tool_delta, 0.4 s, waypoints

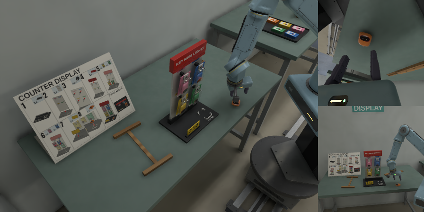R 356 774 869, 17 97 19, -98 19 -8, 55. Base. Camera 850, 0 70 71, 100 0 0

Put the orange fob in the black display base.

R488491513496492543500 B500500500
